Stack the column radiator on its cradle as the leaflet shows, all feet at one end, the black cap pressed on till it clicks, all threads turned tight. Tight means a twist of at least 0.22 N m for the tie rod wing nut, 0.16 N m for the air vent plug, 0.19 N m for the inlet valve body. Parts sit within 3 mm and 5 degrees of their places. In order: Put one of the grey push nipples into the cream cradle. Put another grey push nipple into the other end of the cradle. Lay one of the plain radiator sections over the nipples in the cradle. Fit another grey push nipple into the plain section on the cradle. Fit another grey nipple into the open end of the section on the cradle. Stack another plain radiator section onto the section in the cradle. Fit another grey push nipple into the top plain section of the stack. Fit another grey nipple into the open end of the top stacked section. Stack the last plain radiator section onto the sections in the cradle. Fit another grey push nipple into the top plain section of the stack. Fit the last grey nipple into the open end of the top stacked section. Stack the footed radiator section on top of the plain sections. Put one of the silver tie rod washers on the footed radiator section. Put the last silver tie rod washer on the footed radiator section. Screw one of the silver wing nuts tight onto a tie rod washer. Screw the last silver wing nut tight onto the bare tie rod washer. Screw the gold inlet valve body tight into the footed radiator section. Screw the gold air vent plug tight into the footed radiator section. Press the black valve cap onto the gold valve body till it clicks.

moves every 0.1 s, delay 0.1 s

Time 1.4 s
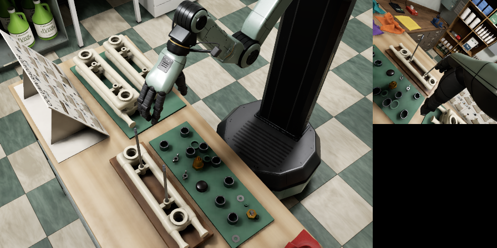C552 R488719440500600500436500423115t519487648i527625649m505626650r484626645e548724505

hold
R500498500
R500493500e500493500
R500486500e500485500
R500479500e500480500
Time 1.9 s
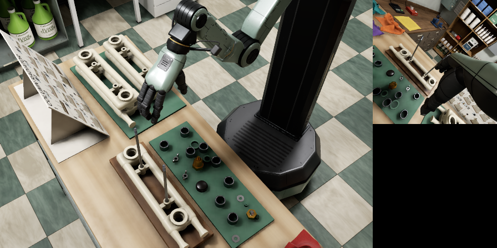C552 R488716440500600500436500423115t519487648i527625649m505626650r484626645e548723505

R500475500e498477499
R500475500e498477499
R500477500e499478499
R500479500e500479500
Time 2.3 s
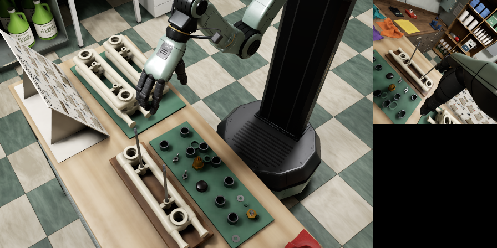C552 R488706440500600500436500423115t519487648i527625649m505626650r484626645e547713504

R500480500e501480501
R500480500e500480500
R500480500e500481500
R500480500e500481500
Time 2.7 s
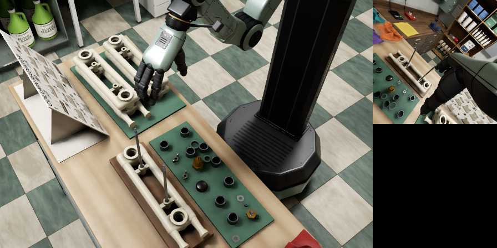C552 R488697440500600500436500423115t519487648i527625649m505626650r484626645e547704504

R500482500e501481501
R500481500e501481501
R501483501e502482501
R501488501e503486502
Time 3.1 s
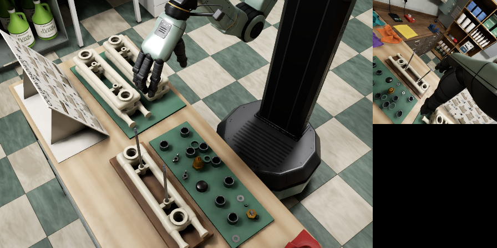C552 R488688440500600500436500423115t519487648i527625649m505626650r484626645e547695504

R500496500
hold
hold
hold
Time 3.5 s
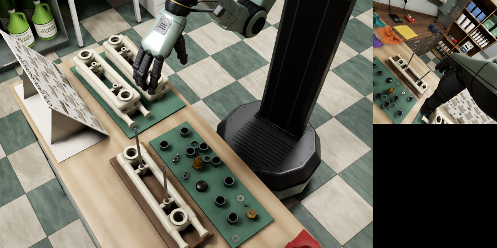C552 R488687440500600500436500423115t519487648i527625649m505626650r484626645e548692505

hold
B501500501
B505500509
B513500522
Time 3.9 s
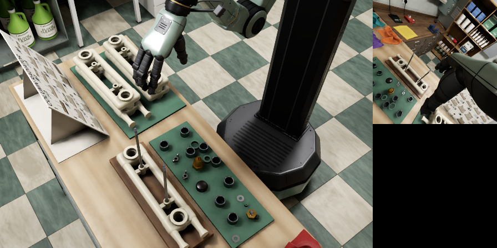C552 R488686439500600500436500423115t519487648i527625649m505626650r484626645e548692505

R500501497 B521501535
B528501546
B533501552
R501500498 B534502555
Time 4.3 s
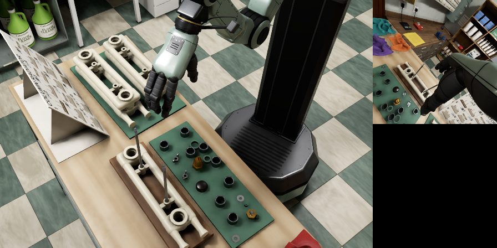C552 R498686418500600500445500416115t519487648i527625649m505626650r484626645e549692492

B533502555
B530501548
B524501538
R499500502 B517501529
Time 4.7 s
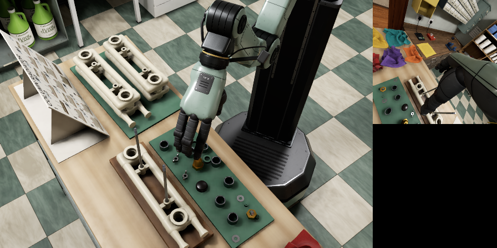C552 R515687390500600500459500409115t519487648i527625649m505626650r484626645e554692471

B509500515
R499498504
R499498504
hold
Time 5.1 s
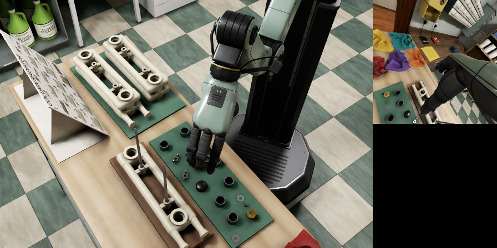C552 R519686384500600500462500407115t519487648i527625649m505626650r484626645e556692464

R500500499
hold
hold
hold
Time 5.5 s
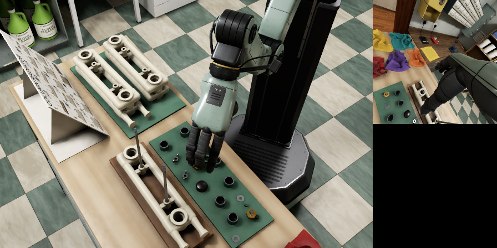C552 R519687384500600500462500407115t519487648i527625649m505626650r484626645e556692464

hold
hold
Ri501500500r500496501
Ri502500500m501500500r499473498
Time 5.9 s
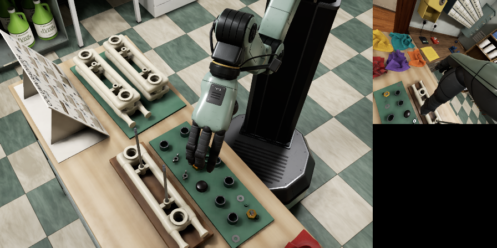C552 R519686384500600500462500407115t519487648i527625649m505626650r484626645e556692464

Ri503500500m502500500r501433476
Rm503500500r503431446
Rr503458440
Rr502489461
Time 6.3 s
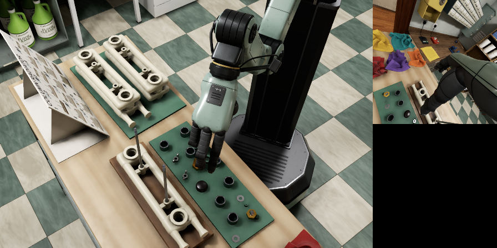C552 R519686384500600500462500407115t519487647i530625649m508626650r486549595e556692464

Rr500501487
Rr500500496
R500499500
R500496500
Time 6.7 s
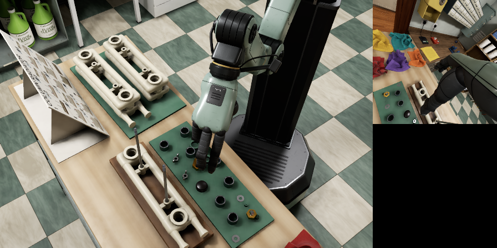C552 R519686384500600500462500407115t519487647i530625649m508626650r486549581e556692464

R500493500500499500500
R500493500500500500500
R500496500500501500500t500502501i500495501m500498500
R501502501500502500500t500506501i500492501m500494500
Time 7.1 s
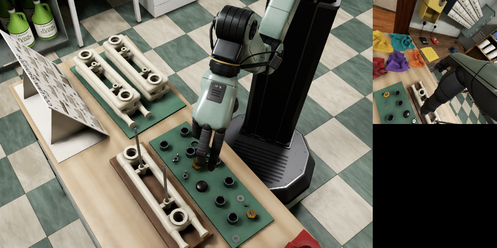C552 R519684384500600500462500407115t519487647i530625649m508626650r486548580e555691463

R502508501500504500500t500509501i500490500m500491500
R503514501500505501500t500511501i500490500m500490500
R503519502500505501500t500509501i500490500m500489500
R503525502500506500500t500506500i500490500m500489500
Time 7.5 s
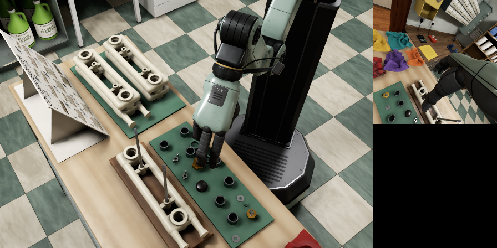C552 R520688384499600500457500410097t520497649i530611650m508615650r486548580e557693465

R504529502500507500500t500503498i500489500m500489500
R504532503500507501500t500502498i500489500m500490500
R504534503500507501500t500506500i500489500m500490500
R504534503500507501500t500509500i500490500m500489500
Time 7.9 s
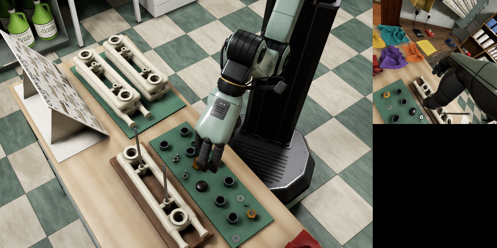C552 R522703385499600500447500415074t520504649i530595650m508599650r486548580e564701472

R504534503500507501500t500510500i500495500m500489500
R504534503500508500500t500511500i500495500m500495500
R504534503500508500500t500511500m500496500
R504533503500507501500t500506500i500499500m500499500
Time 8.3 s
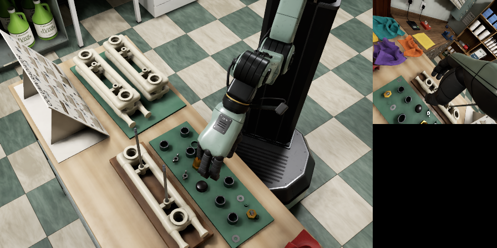C552 R523717387499600501438500421054t520516649i530589650m508590650r486548580e569705478

R504533503501507501500t500510499i500494499m500492499r500500498
R505534503501507500500t499500500i501500500m500499500r500500499
R505534503500507500500t500502500
R504534503500507501500t500501500i500503500r500500501
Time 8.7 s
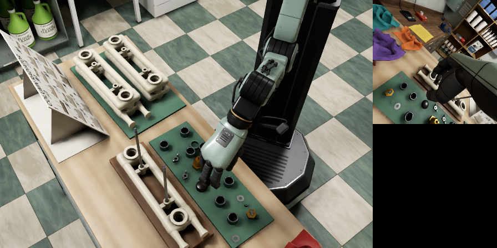C552 R525731388499600502430500428044t519523649i531586650m508586650r486548579e574709483

R503533503500507501500t500502500
R504533503500507500500
R504533503500507500500
R503532503500506501500
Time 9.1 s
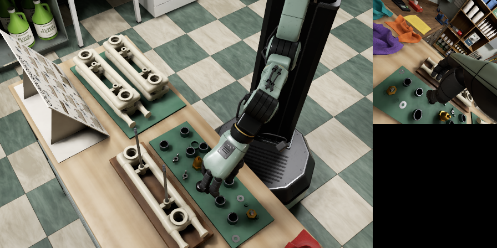C552 R527746389499600502423500436044t520524649i531588650m508588650r486548580e577712488

R502530502500505501500
R502525501500504500500
R502521501
R501516501
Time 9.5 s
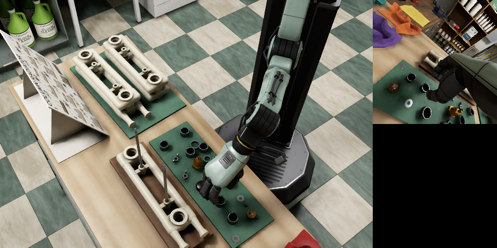C552 R528760390498600503419500442044t520524649i530588650m508588650r486548580e579713490

R500510501
R499504500
R500501500
R500500500
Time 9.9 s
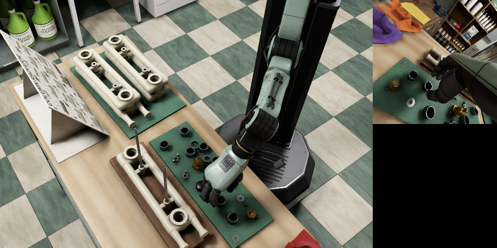C552 R528763390498600503419500442044t520524649i530588650m508588650r486548580e579713491

hold
R500502500
R499510500
R499517500
R499518500
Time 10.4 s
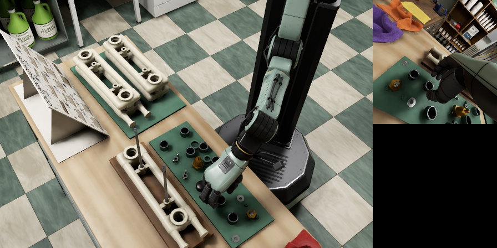C552 R528766390498600503419500442044t520524649i530588650m508588650r486548580e579713491

R500515500t500502500i500499500m500498500
R500509500t500505500i500496500m500495500
Rm500495500
R500500500t500504500i500496500m500495500
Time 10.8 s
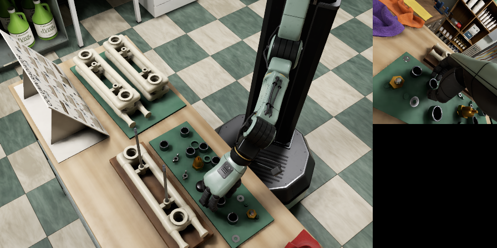C552 R527771390498600503419500442038t520528649i530585650m508584650r486548580e579713491

Rt500504500i500496500m500495500
Rt500504500i500496500m500495500
Rt500504500i500496500m500495500
Rt500504500i500496500m500495500
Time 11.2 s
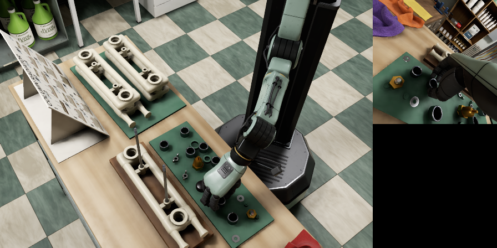C552 R527771390498600503419500442028t520532649i530580650m508578650r486548580e579713491

Rt500499500i500496500m500500499
Ri500496501m500501500
Rt500503499i500501500m500498499
Rt501512498i500498499m500494499r500500498
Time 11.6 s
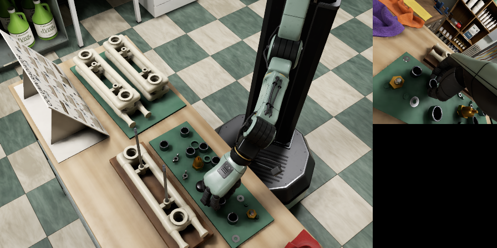C552 R527771390498600503419500442027t520531649i531577651m508578650r486548580e579713491

R500497500t501516497i499496498m500492498r500500496
R498488499t501513497
R493479495t500513497i499494498m499492497r500500496
R483473489t500514496i499493498m499491496r500500497
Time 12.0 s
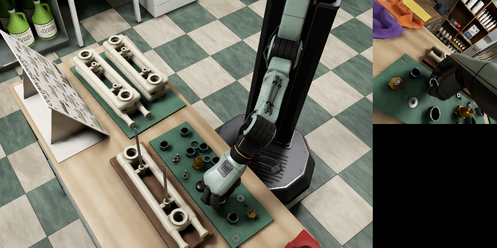C552 R527768390498600503419500442023t520535649i530578650m508577650r486548576e579713491

R474471484r500500497
R467471479501500501500r500501497
R463474477t500515496r500501497
R461479476t501517495i499493498m500491497r500501497
